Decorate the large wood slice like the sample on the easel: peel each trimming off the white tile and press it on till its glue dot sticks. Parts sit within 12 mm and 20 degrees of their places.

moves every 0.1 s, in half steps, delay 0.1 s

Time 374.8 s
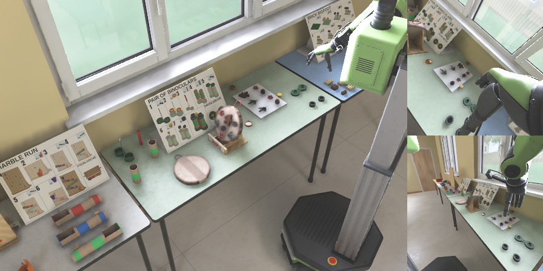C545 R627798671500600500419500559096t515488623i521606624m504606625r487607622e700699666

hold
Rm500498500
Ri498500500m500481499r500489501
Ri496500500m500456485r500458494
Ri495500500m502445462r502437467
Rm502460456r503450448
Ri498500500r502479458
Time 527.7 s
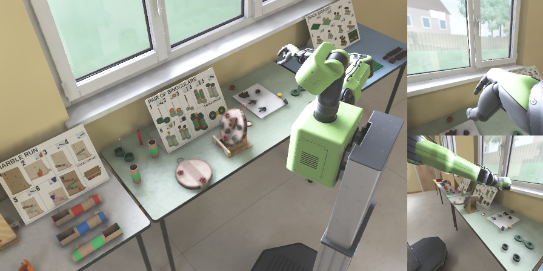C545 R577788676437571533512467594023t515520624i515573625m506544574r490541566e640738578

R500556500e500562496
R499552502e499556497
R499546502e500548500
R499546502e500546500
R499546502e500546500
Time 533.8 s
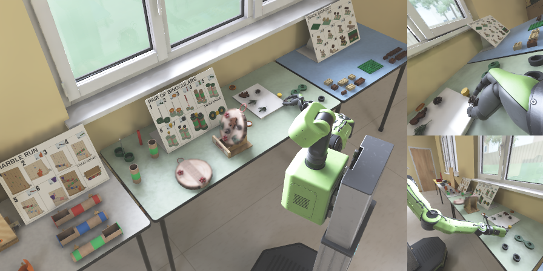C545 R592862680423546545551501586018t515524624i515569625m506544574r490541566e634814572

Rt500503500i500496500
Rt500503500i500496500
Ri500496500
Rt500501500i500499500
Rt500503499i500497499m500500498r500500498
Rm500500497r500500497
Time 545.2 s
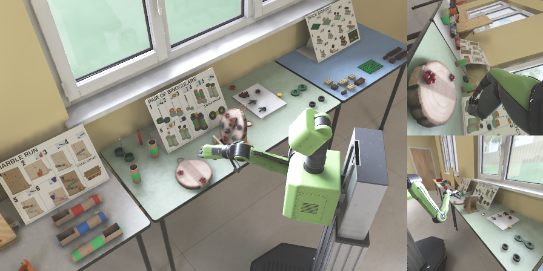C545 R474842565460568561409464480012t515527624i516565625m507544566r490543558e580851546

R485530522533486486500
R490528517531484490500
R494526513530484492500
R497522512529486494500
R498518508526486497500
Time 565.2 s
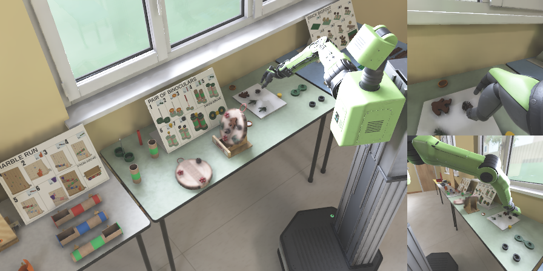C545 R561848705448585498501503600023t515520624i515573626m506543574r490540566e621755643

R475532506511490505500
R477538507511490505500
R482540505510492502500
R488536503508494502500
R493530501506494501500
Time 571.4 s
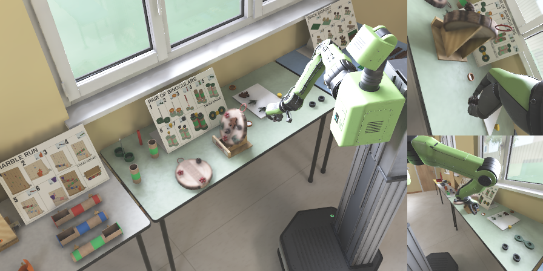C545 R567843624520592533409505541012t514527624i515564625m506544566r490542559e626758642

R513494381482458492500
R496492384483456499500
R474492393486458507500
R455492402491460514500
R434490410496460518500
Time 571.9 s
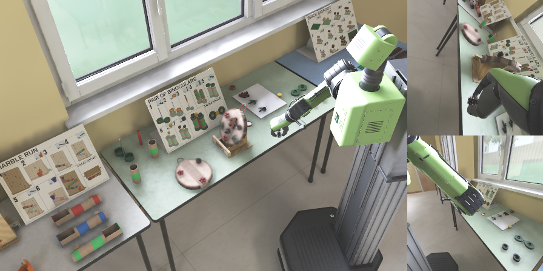C545 R567841590511596526401511501012t516527625i515564626m506544566r490542558e644782625

R420492417499462522500
R410494423503464523500
R402496431506466525500
R394498438510468527500
R392500443512470526500
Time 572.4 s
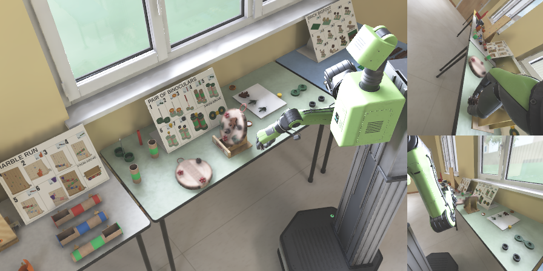C545 R543839570483595527406492468012t516527625i515564626m506544566r490542558e642808593

R390502451516472523500
R388506457519474522500t500507498
R384510464521476521500
R382512470524476520500
R380516473527478517500
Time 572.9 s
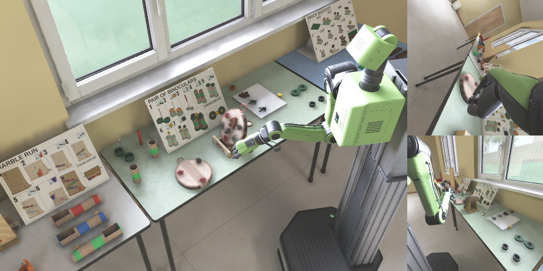C545 R511840559457583535419482445012t515527624i515564626m506544566r490542558e623818570

R381522476528478515500
R382528479531478514500
R385534482532480512500
R397538483529482509500
R414538487526484505500
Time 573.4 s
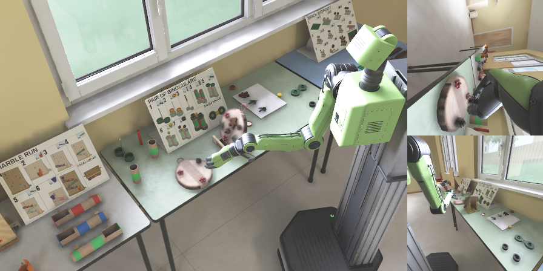C545 R479846553440566545434489426012t515527624i515564626m506544566r490542558e598817561

R439534489522488504500
R459528492517490501500
R481518498
hold
R502502501
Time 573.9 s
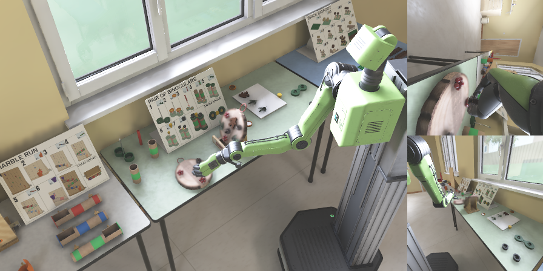C545 R467852551434558548440499420012t515527624i515564626m506544566r490542558e583812558

hold
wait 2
R500502500
R499502502
hold
hold
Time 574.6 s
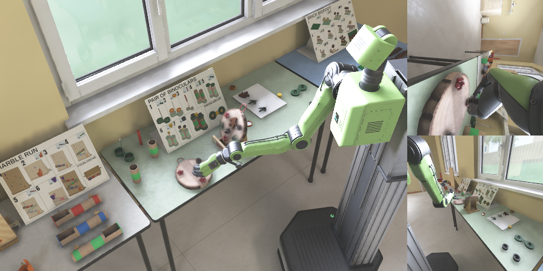C545 R467852551434558548440499420012t515527624i515564626m506544566r490542558e583812558

hold
R500510500
R503518499
R503524499
R503526499497502501500
R500522500t499507499
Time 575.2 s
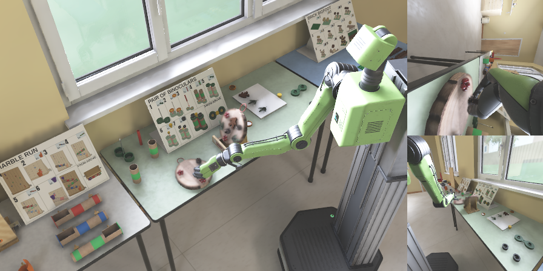C545 R467856551434558548440499420012t515527624i515564626m506544566r490542558e583812558

R500518500
R500512500
R501508498
hold
hold
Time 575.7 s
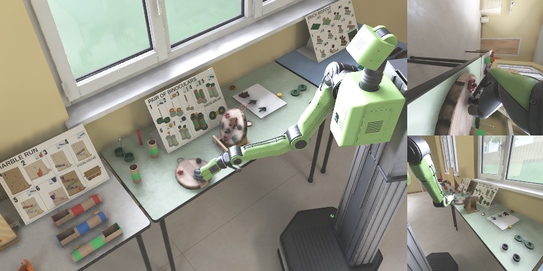C545 R467860551434558548440498420012t514527624i515564626m506544566r490542558e582812558

R500502500
hold
Rt502509498i501491498m500501499
Rt503511497i502489497m500501498r500501499
Rt503512497r500501498
R500502500t503513497i502487497m500500498
hold
R501504498
R500506500
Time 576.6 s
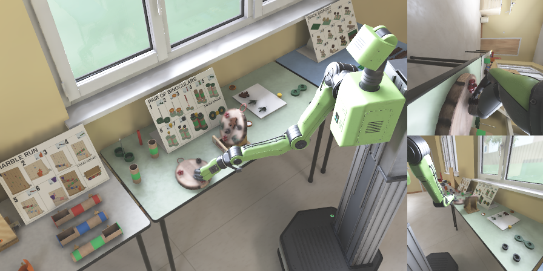C545 R467860551434558548440498420012t514528624i516563626m506545563r490543556e582812558

hold
R500504500
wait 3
Rt502506499i501494499
R500502500t500499500i500499500
Rt500498500i500501500
R500500500t500497500i500502500
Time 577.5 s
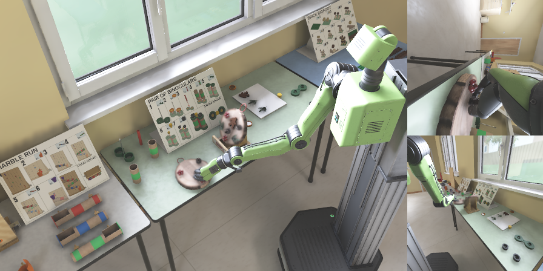C545 R467860551434558548440498420013t514526625i516564627m506545563r490543556e582812558

R500498500t500497500i500504500
R500496500t501493500i500510499m500500502r500499502
R500492500i500510499m500497504r500499505
R500488500t501497500i499506499m500499509r500499505
R500480500m500499507r500499506
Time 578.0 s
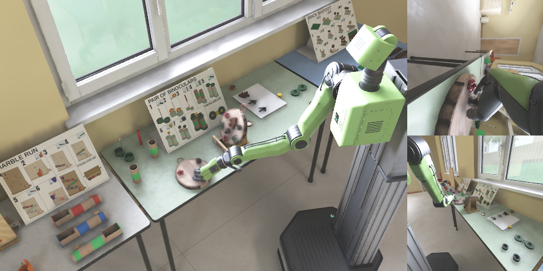C545 R467859551434558548440498420025t514519625i516574626m506543566r490542560e582812558

R500472500m500501506r500499505
R500460500r500499504
R503454499m500501502
R518460499495502496500
R541472501492506490500
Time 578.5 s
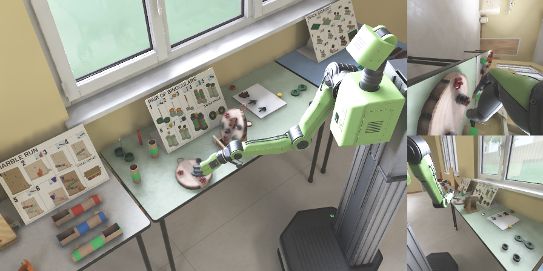C545 R468850551435559548440498420025t514519624i515575625m507543573r490541566e584812558

R569474503488508483500
R591472509485512480500
R610472515483514475500
R620478522485516471500
R624484531487518470500
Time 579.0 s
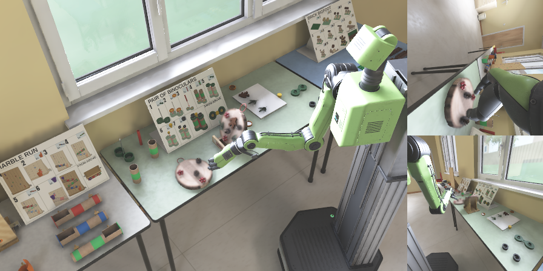C545 R491843553451575545432500427025t515519624i515575625m507544574r490541566e598817559

R623490539491520472500
R622494545495518473500
R621498552500518476500
R621502558505516480500
R616504563508514484500
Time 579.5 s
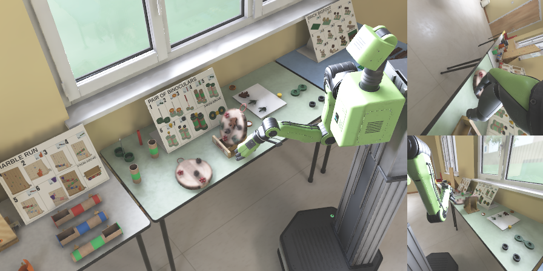C545 R524842564477586546423513438025t515519624i515575625m507544574r490541566e618818569

R614506568509512485500
R611506574513510486500
R606508580515508487500
R598508587517508486500
R585510597519506487500
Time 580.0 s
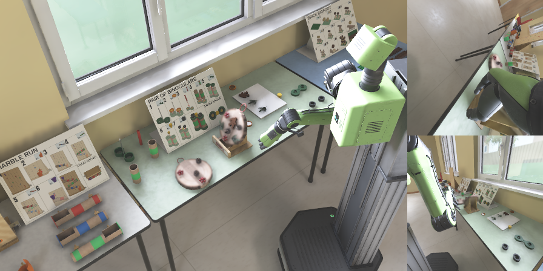C545 R554843583492582556420528447025t515519624i515575625m507544574r490541566e641808593

R571512608522506486500
R554512617522508486500
R537510625523510489500
R517508629523510493500
R501506631524512496500
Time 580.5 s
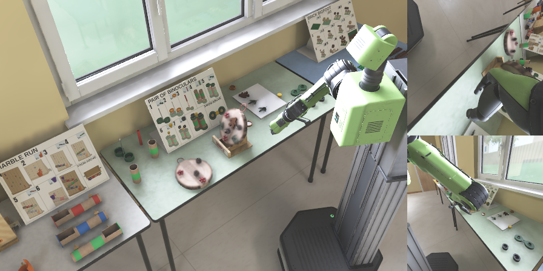C545 R570846613505570571421546460025t515519624i515575625m507544574r490541566e642778629

R488502631525514498500
R482500630523516502500
R478498629522516506500
R477496630519516507500
R479496631516516508500
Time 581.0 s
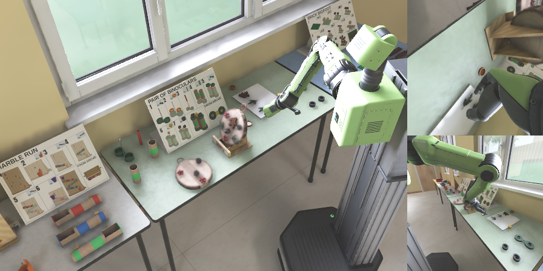C545 R567846649515554583416551481025t515519624i515575625m507544574r490541566e622754643

R479496631513516510500
R486498630508516510500
R494502632503516512500
R505512632494518517500
R515520624486518520500
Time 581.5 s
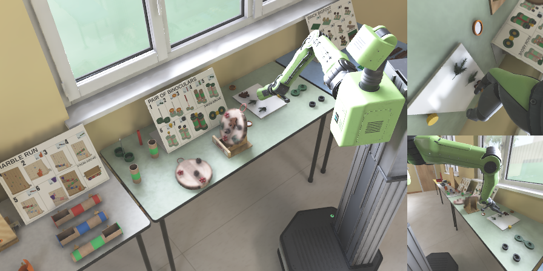C545 R564846684522550584410543498025t515519625i515575625m507544574r490541566e613747645

R523530599479514521500
R524536568477508522500
R518536537478504519500
R512530517484502515500
R506518507491500509500
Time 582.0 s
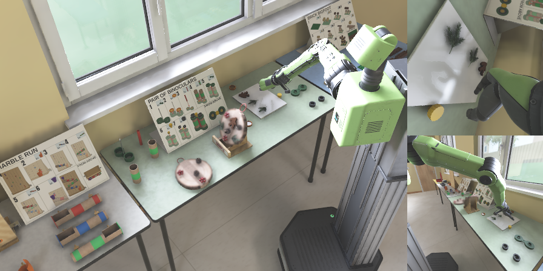C545 R569854703519568571404526501025t515519625i515575625m507544574r490541566e622757643

hold
R498500499
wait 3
R500498500
hold
R500498500500500500500
hold
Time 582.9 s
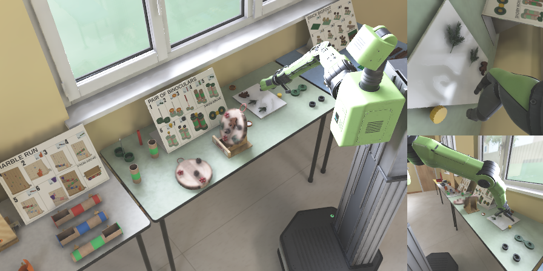C545 R570856704517570569403524500025t515519625i515575625m507544574r490541566e623760642

hold
R500494500
R500482500e500480500
R501464498e500464500
R501450498e499450502
R501446498e496442505
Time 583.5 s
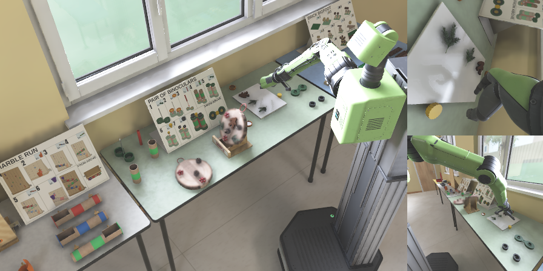C545 R570850704518570569403524500025t515519625i515575625m507544574r490541566e623756642

R501448498e497446503
R501458498e503458499
R501472498e504478495
hold
hold
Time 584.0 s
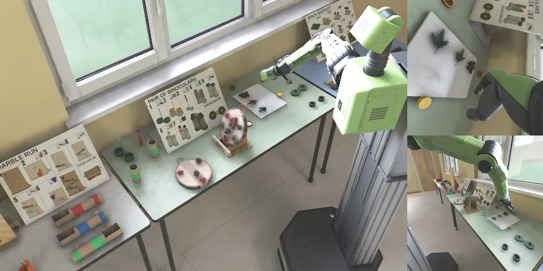C545 R570840704517570569403524500025t515519625i515575625m507544574r490541566e623744642

hold
hold
hold
B500500496
B500500484
